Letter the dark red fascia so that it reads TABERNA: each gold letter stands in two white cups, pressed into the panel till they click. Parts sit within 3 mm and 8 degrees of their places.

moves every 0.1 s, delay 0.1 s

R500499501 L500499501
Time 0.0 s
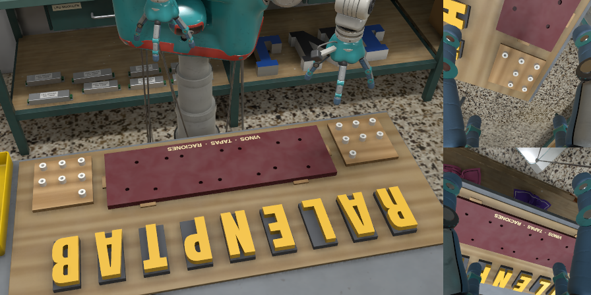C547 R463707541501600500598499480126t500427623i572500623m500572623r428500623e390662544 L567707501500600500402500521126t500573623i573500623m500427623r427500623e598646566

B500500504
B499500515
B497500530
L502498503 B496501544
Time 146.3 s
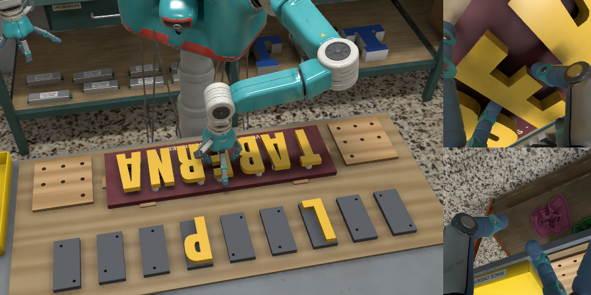C547 R363734559502600497552496415030t500479623i596500608m500522623r404500608e334682628 L498766492499600507402501482046t500528622i577500622m500469623r424500621e567698505

L500479501t500504500i502500499m500497500r497500499
L500472501t500513501i510500494m500488500r490500495
L499467502t500522501i512500493m500480500r488500493
L495458503t500519501i511500493r489500493
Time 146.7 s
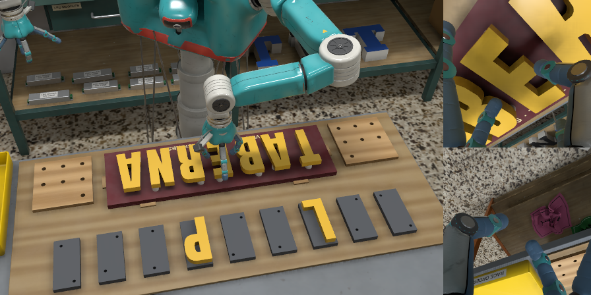C547 R363734559502600497552496415030t500479623i596500608m500522623r404500608e334682628 L497757492499600506402501482061t500537623i582500619m500462623r418500619e568693505

L493453504i511500492r489500492
L491456505i508500493m500495500
L491464505t500502500i506500495r494500495
L495479503
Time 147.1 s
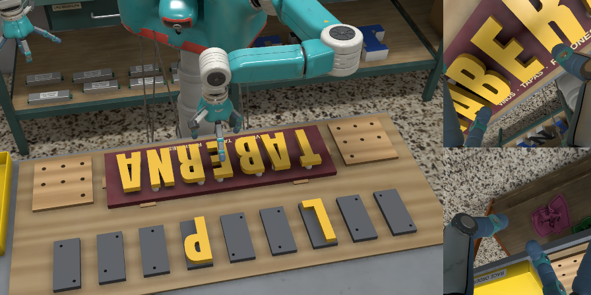C547 R363734559502600497552496415030t500479623i596500608m500522623r404500608e334682628 L494739494499600506402501482090t500552623i593500611m500448623r406500611e565686504

L499492501
Li501500499r499500499
L500499501
hold
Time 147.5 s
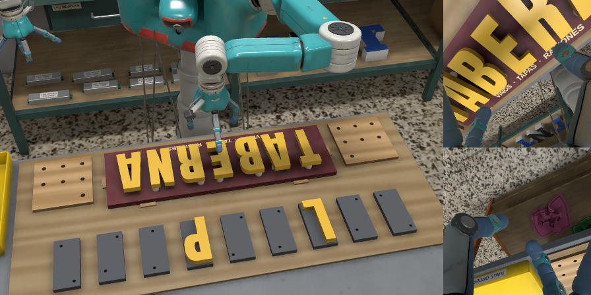C547 R363734559502600497552496415030t500479623i596500608m500522623r404500608e334682628 L493735494500600506402501482092t500553623i596500609m500447623r404500609e564685504

hold
hold
hold
hold
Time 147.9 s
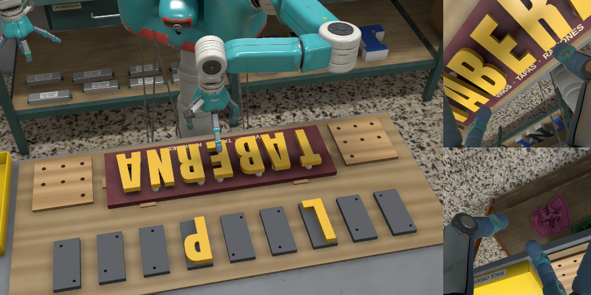C547 R363734559502600497552496415030t500479623i596500608m500522623r404500608e334682628 L493735494500600506402501482092t500553623i596500608m500447623r404500608e564685504

hold
hold
hold
hold
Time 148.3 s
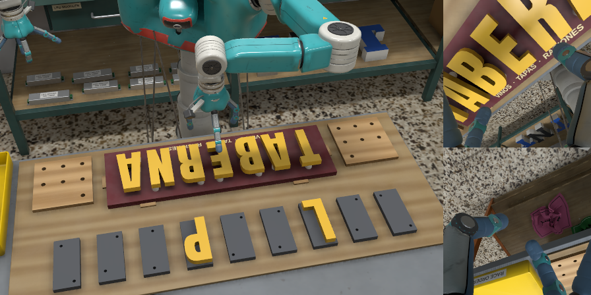C547 R363734559502600497552496415030t500479623i596500608m500522623r404500608e334682628 L493735494500600506402501482092t500553623i596500608m500447623r404500608e564685504

done
